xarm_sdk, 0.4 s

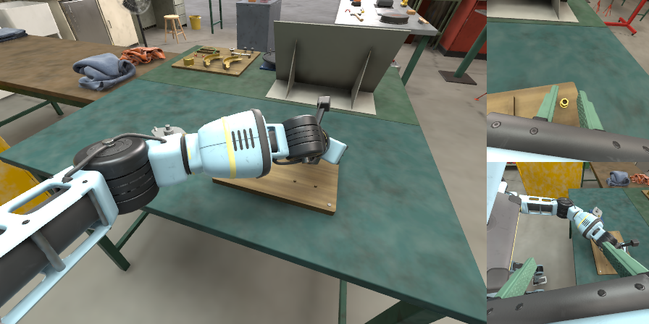R 345 -166 397, 14 81 -57, 98 -4 19, 110. L 697 -103 57, 70 -43 -57, -52 -85 0, 32. Camera 207 18 421, 72 16 -68, 22 -98 0
right.set_servo_cartesian([345.1, -165.6, 396.9, 161.4, -52.8, 102.7])
right.set_gripper_position(850)
left.set_servo_cartesian([696.7, -103.4, 57.1, 179.5, -55.0, -30.9])
left.set_gripper_position(245)

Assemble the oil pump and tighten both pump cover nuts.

right.set_servo_cartesian([345.1, -165.7, 396.8, 161.4, -52.8, 102.7])
left.set_servo_cartesian([696.7, -102.0, 46.3, 179.7, -54.9, -31.1])
